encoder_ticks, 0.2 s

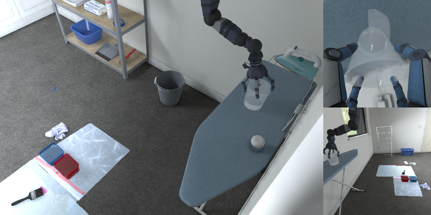R joints 5 11 76 0 -64 -26, 457 -38 999, 38 -3 -92, 86 36 35, 116, tips 0 -68 146, 62 1 146, 1 63 146, -63 0 146. Torso joints 678. Base. Camera 694 -1124 1994, -42 50 -76, 77 64 -1
2100,2173,2913,2053,1315,1752,116,0,-68,146,62,1,146,1,63,146,-63,0,146,678,0,0,2048

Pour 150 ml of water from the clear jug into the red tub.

2100,2169,2929,2054,1309,1752,101,0,-27,141,7,0,130,0,8,132,-7,1,131,678,0,0,2048
